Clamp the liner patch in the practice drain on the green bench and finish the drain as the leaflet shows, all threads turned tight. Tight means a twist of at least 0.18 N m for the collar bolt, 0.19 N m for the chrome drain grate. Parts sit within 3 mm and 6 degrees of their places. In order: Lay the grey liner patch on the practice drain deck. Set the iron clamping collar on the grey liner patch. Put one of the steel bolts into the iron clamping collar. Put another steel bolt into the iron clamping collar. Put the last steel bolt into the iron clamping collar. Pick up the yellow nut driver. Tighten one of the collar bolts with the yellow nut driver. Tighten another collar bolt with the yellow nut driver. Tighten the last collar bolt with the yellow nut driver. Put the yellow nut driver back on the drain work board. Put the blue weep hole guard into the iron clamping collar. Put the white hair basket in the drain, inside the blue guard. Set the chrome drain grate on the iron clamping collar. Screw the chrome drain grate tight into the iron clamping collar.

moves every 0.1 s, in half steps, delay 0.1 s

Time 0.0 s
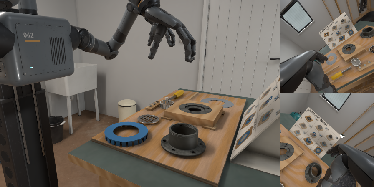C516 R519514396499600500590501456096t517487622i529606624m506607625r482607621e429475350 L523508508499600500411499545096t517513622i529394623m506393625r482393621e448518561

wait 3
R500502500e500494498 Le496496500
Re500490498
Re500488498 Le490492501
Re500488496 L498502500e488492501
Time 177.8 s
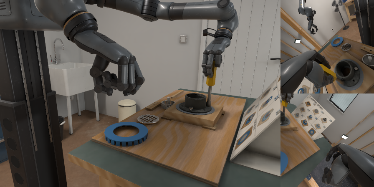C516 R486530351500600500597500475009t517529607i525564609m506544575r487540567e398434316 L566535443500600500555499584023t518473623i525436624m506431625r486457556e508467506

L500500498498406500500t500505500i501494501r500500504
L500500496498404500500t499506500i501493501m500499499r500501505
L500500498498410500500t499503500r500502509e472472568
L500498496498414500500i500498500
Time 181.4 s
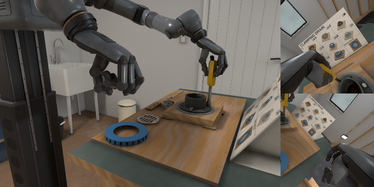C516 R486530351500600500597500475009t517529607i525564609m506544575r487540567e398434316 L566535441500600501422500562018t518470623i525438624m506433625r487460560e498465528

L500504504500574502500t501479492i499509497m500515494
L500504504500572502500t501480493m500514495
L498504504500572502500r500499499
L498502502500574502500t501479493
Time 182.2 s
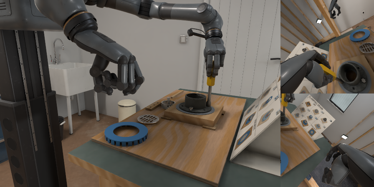C516 R486530351500600500597500475009t517529607i525564609m506544575r487540567e398434316 L566535443501600501518499598018t518470623i525438624m506433625r487458557e505465516

L500500500500580502500
L498500498500536502500
hold
hold
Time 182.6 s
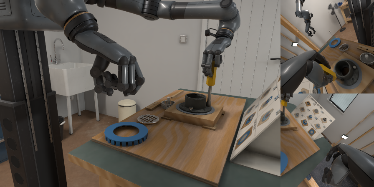C516 R486530350500600500597500475009t517529607i525564609m506544575r487540567e398434316 L566535443500600500567500574018t518470623i525438624m506433625r486458557e510466499

L498502502500498500500t500486496i500506498m500510496
L500502498500496500500t500497499i500501499m500502499
L500500496500492500500t500501500i500499500m500499500
L498500498500486500500t500501500i500498500m500499500
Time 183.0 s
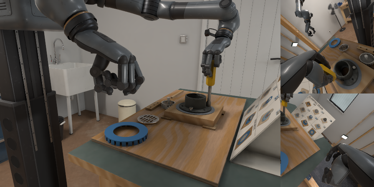C516 R486530351500600500597500475009t517529607i525564609m506544575r487540567e398434316 L566535443501600500567500575019t517471623i525438624m506433625r486458557e510467499

L498502498500472500500t500501500i500498500m500498500
L500500500500456502500t500502500i500497500m500498500e487492551
L500500500500430500500t500505500i501494501m500496500r500500502
L500500498500408500500t500505500i501493501m500497500r500501505
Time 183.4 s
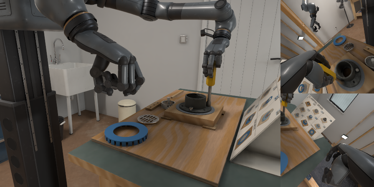C516 R486530351500600500597500475009t517529607i525564609m506544575r487540567e398434316 L566535443500600500550500587024t517474623i525435624m506430625r486458557e509466506

L498500496498404500500m500499500r500501506
L500498496498410498500t500501500i500498500r500501506
L500500496498418498500r500501505
L502500496498422500500
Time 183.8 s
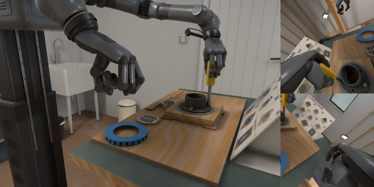C516 R486530351500600500597500475009t517529607i525564609m506544575r487540567e398434316 L566535443500600501486499599033t517478623i526428625m506428625r487459563e502463523

L502502498498426500500
L502500498498424498500r500500501
L502498498498422498500
L504498496498416498500
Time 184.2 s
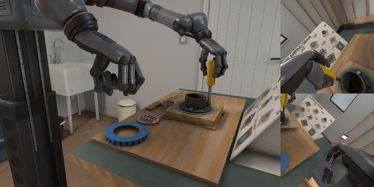C516 R486530351500600500597500475009t517529607i525564609m506544575r487540567e398434316 L566535442499600501430499572033t517478623i526429624m506428625r487460566e498464529

L504498498498406498500
L504498496498398498500
L506498499500394500500
L506500499500392500500
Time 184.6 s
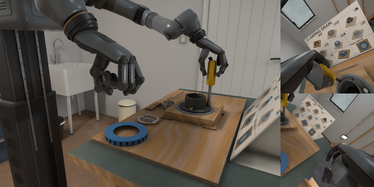C516 R486530351500600500597500475009t517529607i525564609m506544575r487540567e398434316 L566535441500600500402500521033t517478623i526429624m506428625r487460566e498472525

L504500498500394500500
L502500500500394500500e519534403
L502500502500394502500
L500498502502400502500
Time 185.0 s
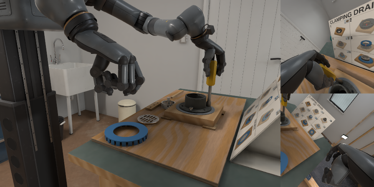C516 R486530351500600500597500475009t517529607i525564609m506544575r487540567e398434316 L568535441501600499422500438033t517478623i526429624m506428625r487460566e503483502

L498500500502436502500
hold
hold
hold
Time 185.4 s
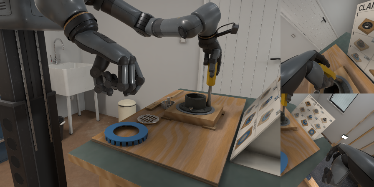C516 R486530350500600500597500475009t517529607i525564609m506544575r487540567e398434316 L568535441501600500450500413033t517478623i526429624m506428625r487460566e503485493

hold
hold
Lt500496500i500505500m500506499
L500500498500504500500t500491500i499509500
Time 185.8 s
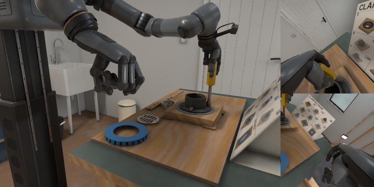C516 R486530351500600500597500475009t517529607i525564609m506544575r487540567e398434316 L568535442500600500450500413033t517478623i526429624m506428625r487460566e503485493

L500500500500514500500i500504500m500506499
L500500502500530500500t500502500i500505500m500499500
L498500500500562500500t500497499i500502500m500504499e498484562
L498500500502590500500t501484495i499508497m500510496r500500498
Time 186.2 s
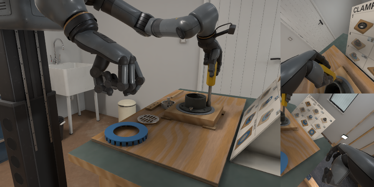C516 R486530351500600500597500475009t517529607i525564609m506544575r487540567e398434316 L568535441500600500436500423023t517474623i525436625m506432625r487460566e503483500

L498500500502606500500t502471489i499512495m500515494r500500497
L496500498500610500500t502470488i499513495m500516493e483460599
L494500497500612500500m500517493r500500497
L494500497500612500500r500500497
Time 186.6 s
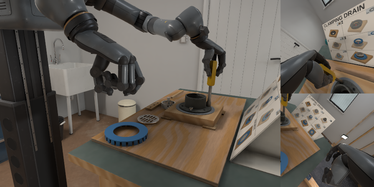C516 R486530351500600500597500475009t517529607i525564609m506544575r487540567e398434316 L567535441500600501401500489018t517470622i525439623m506433624r487460564e500476520

L494502499500610500500e485444559
L494502499500608500500t502473490r500500497
L496504502500594502500t502475490i499511496m500516493e506434519
L498504504500580502500t502475491m500516494r500499497
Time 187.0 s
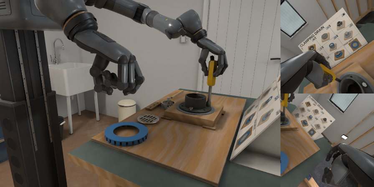C516 R486530351500600500597500475009t517529607i525564609m506544575r487540567e398434316 L566535441500600501423500563017t517470622i525439623m506433624r487459560e499463528

L500504504500574502500t502476492i499510497m500515494
L500504504500572502500t502477492r500499498
L498504504500572502500r500499498
L498502502500572502500e513532467
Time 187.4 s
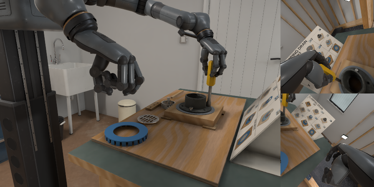C516 R486530351500600500597500475009t517529607i525564609m506544575r487540567e398434316 L566535442501600501466499594018t518470623i525439624m506433624r487458558e502458525

L500502502500586502500t501478492i499509497r500499499e517552447
L500502504500602502500
L500502504500608502500t501478493m500514495
L502502502500610502500
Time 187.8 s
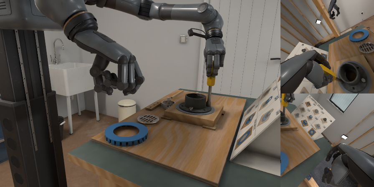C516 R486530351500600500597500475009t517529607i525564609m506544575r487540567e398434316 L566535443501600501520499598018t518470623i525439624m506433624r486457556e505466516

L500500500500576502500
L498500498500532502500
hold
Lt500479493i499508498
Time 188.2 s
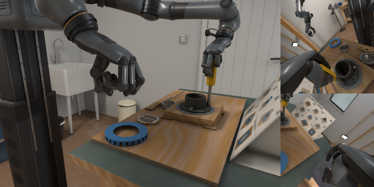C516 R486530350500600500597500475009t517529607i525564609m506544575r487540567e398434316 L566535443500600500568500574018t518471623i525439624m506433625r486457556e510467498

Lt500482494i500507498m500511495
Lt500493498i500503499m500505498
L500502496500498500500t501500500i500500499m500501500
L500502496500492500500t500501500i500499500m500499500
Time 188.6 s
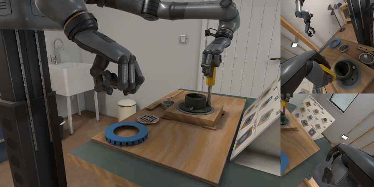C516 R486530351500600500597500475009t517529607i525564609m506544575r487540567e398434316 L566535443500600500567500574019t518471623i525438624m506433625r486457556e510467498

L500502500500486500500t500501500i500498500m500498500
L500502502500476500500t500502500i500498500m500498500
L498502500500460500500t500504500i501495500m500496500
L500500498500434500500t499505500i501493501r500501502e479494578
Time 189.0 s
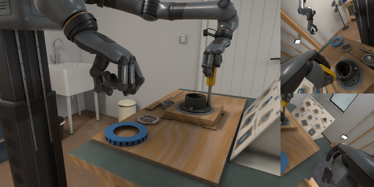C516 R486530351500600500597500475009t517529607i525564609m506544575r487540567e398434316 L566535443500600500559500580023t518474623i525436624m506431625r486457556e509467502

L500498496500410500500m500498500r500503507
L498500498498404500500
L498500498498408500500t499500500r500502506
L500500498498416500500i500499500r500500505e477472552
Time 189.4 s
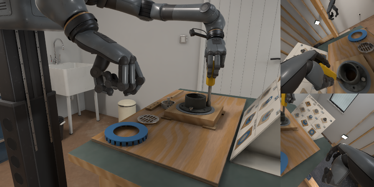C516 R486530351500600500597500475009t517529607i525564609m506544575r487540567e398434316 L566535443500600501497499600033t517478623i526429625m506428625r487460562e502464522

L502500496498420500500
L502500496498424498500e481502528
L502500496498422498500
L502498498498418498500
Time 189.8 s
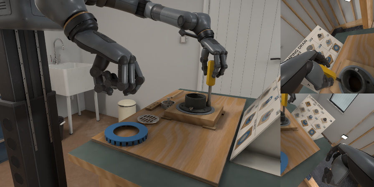C516 R486530351500600500597500475009t517529607i525564609m506544575r487540567e398434316 L566535442500600501449499586033t517478623i526429625m506428625r487460566e499462528

L504496498498412498500
L504498498498406500500
L504500498498396500500
L506500499500392498500
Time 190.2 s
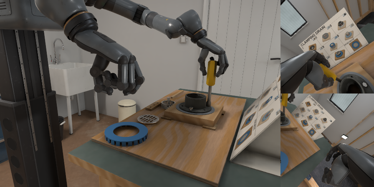C516 R486530351500600500597500475009t517529607i525564609m506544575r487540567e398434316 L566535441499600499405500530033t517478623i526429625m506428625r487460567e498474525

L506500499500390500500e521546420
L504498498500390500500
L504498500502390500500
L502500502502390502500e516528391
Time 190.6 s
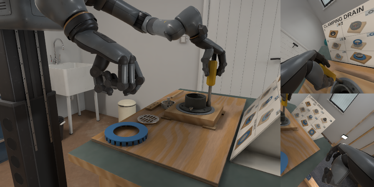C516 R486530351500600500597500475009t517529607i525564609m506544575r487540567e398434316 L568535441501600499412500452033t517478623i526429625m506428625r487460567e501484506

L500500502502394502500
L498500500502428502500
L496500500502470502500
hold
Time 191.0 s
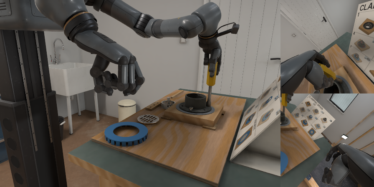C516 R486530350500600500597500475009t517529607i525564609m506544575r487540567e398434316 L568535441501600499456500410033t517478623i526429625m506428625r487460567e503486491

hold
hold
hold
L500500498500502500500t500497501i500505500m500505500
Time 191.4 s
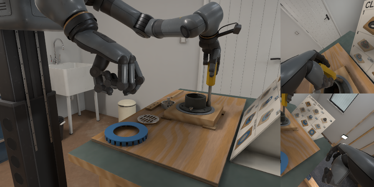C516 R486530351500600500597500475009t517529607i525564609m506544575r487540567e398434316 L568535442500600500457500410033t517478623i526429625m506428625r487460567e503486491

L500500498500506500500t500491501
L500500500500514500500t500496500i500505500m500506500
L500500502500528500500t500495500i500505500m500499500
L498502502500558500500t501494498i500503499m500504498
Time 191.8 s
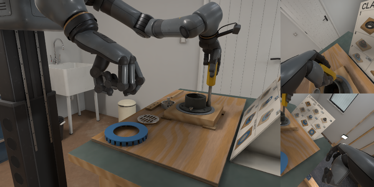C516 R486530351500600500597500475009t517529607i525564609m506544575r487540567e398434316 L568535441500600500450500413024t517474624i525434625m506432625r487460567e503486494

L498502500502586500500t502481494i499508497m500509496r500500498e494480588
L496500500502600500500t503472490i499512496m500516494r500500497
L496500500500604500500t502471488i499513495m500517493
L494500501500606500500t502471488i499513496m500518493r500500497e481458595
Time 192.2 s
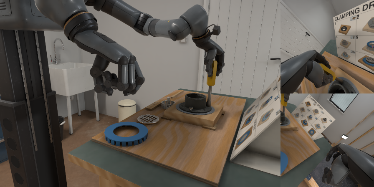C516 R486530351500600500597500475009t517529607i525564609m506544575r487540567e398434316 L567535441500600501409500460018t518469623i525437624m506432624r487460564e500481513

L494500501500606500500r500500497
L496500502500604500500t502472489i499512496
L498502502500598500500t502474490m500517493r500500497e487448551
L500500502498560500500t502476491i499511497m500516494
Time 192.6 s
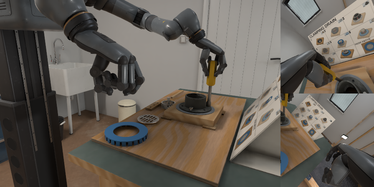C516 R486530351500600500597500475009t517529607i525564609m506544575r487540567e398434316 L566535441500600501406500535018t517469623i525437624m506432625r487460561e497471527

L502500502498522500500t501477492i499510497m500515494r500499497
Lt500478492i499509497
Lt500479493m500514495r500499498
Lt500484495i500506498m500510496
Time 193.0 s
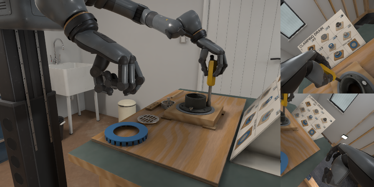C516 R486530351500600500597500475009t517529607i525564609m506544575r487540567e399434316 L566535442500600500414500551018t518469623i525437624m506432625r487459558e497469529

L502500500500498500500t500495499i500502500m500504499r500500501
L502502500500496500500t500501500i500499500m500499500
L502502500500492500500i500499500m500499500
L500502500500486500500t500501500i500498500m500498500
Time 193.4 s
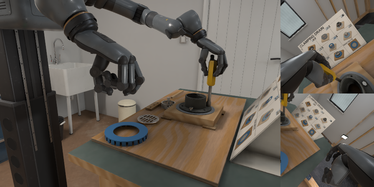C516 R486530351500600500597500475009t517529607i525564609m506544575r487540567e398434316 L566535442500600500413500550020t518471623i525436624m506431625r487459558e497469528

L500500498498472500500t500502500i500497500m500498500
L502500498498456500500t500506500i501494500m500495500r500501501
L502500498500434500500t499506500r500501504
L504498498500416500500m500498500r500501506e515538447
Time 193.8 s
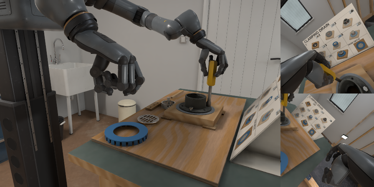C516 R486530351500600500597500475009t517529607i525564609m506544575r487540567e398434316 L566535441500600500405500531026t518474623i525433624m506428625r487459559e497473526

L504498496500406500500m500502500r500500506
L504498498500404500500
L502498498500404500500i500499501e518532413
L502498500500412500500r500500501
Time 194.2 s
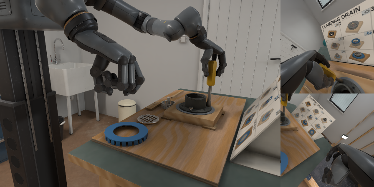C516 R486530351500600500597500475009t517529607i525564609m506544575r487540567e398434316 L567535441500600499409500458033t517478623i526429624m506428625r487460566e501483508

L500498500502444500500
L500498500502478500500
hold
hold
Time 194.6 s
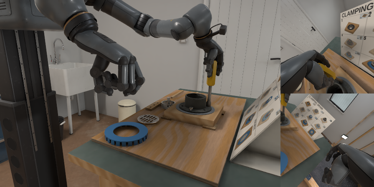C516 R486530351500600500597500475009t517529607i525564609m506544575r487540567e398434316 L568535441500600500428500430033t517478623i526428625m506428625r487460566e502485501

hold
hold
Lt500495500i499507500m500506500
L500500500t500489500m500511500
